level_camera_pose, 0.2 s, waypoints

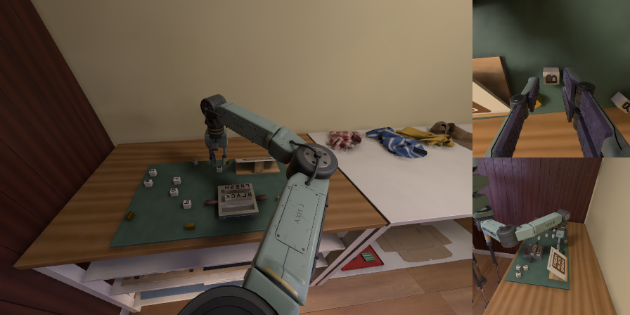R -77 443 535, 0 100 0, -100 0 0, 31. Base. Camera 514, 0 62 79, 100 0 0
R481611384500600500400500500031 B500500500

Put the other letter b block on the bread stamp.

R481612384500600500400500501031
